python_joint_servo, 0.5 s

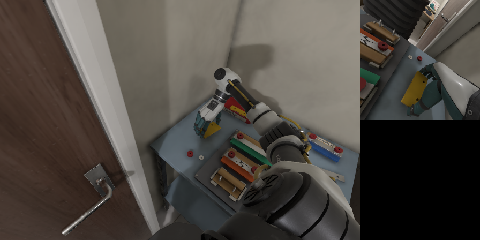R joints 19 57 78 93 -107 -92, 368 -483 41, -3 2 -100, -3 100 3, 96, tips 14 -14 122, 21 99 126, 4 98 125, -12 96 121, -27 92 108. Torso joints 358. Base. Head -39 44. Camera 69 -58 611, 53 -45 -72, -63 -77 2
arm.servo_j([0.335, 0.998, 1.355, 1.632, -1.867, -1.610])
arm.gripper.move(0.096)
arm.move_thumb(0.014, -0.014, 0.122)
arm.move_index(0.021, 0.099, 0.126)
arm.move_middle(0.004, 0.098, 0.125)
arm.move_ring(-0.012, 0.096, 0.121)
arm.move_little(-0.027, 0.092, 0.108)
torso.move(0.358)
base.move(0.000, 0.000, 0.000)
head.move(-0.688, 0.771)

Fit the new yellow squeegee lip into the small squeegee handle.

arm.servo_j([0.347, 1.071, 1.419, 1.724, -1.883, -1.535])
arm.gripper.move(0.082)
arm.move_thumb(0.014, -0.011, 0.122)
arm.move_index(0.021, 0.096, 0.126)
arm.move_middle(0.004, 0.096, 0.125)
arm.move_ring(-0.012, 0.093, 0.122)
arm.move_little(-0.028, 0.095, 0.107)
head.move(-0.686, 0.772)
